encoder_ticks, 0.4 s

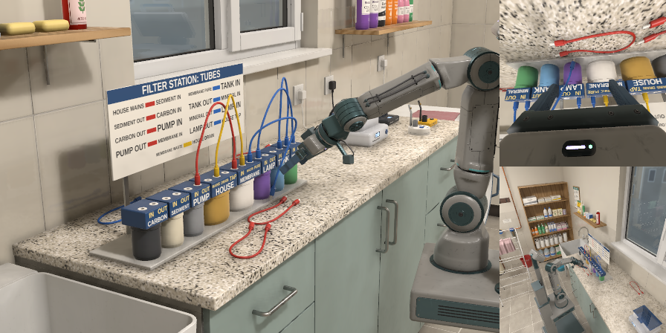R joints 5 -9 28 122 -43 32 66, 508 110 1037, 72 -14 -68, 19 98 0, 100. Torso joints 369. Base. Camera 5 1840 1523, 33 -91 -26, -94 -34 -2
2099,1950,2362,3440,1557,2414,2797,100,369,0,0,2048

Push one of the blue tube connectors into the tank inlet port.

2111,1952,2345,3495,1559,2376,2791,110,369,0,0,2048
